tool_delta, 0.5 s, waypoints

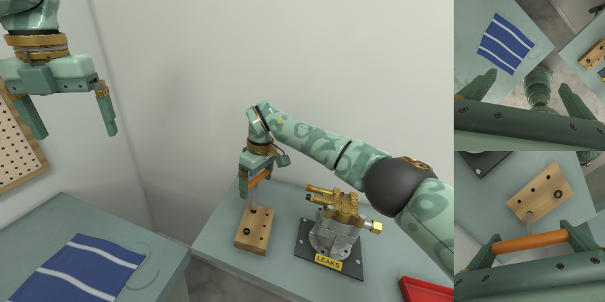R 86 417 470, 0 100 -1, -70 0 -72, 104. L -269 172 340, 0 100 0, 99 0 11, 110. Base. Camera 1412, 0 54 84, 100 0 0

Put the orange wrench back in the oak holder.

R500500505500500500490 L500500500
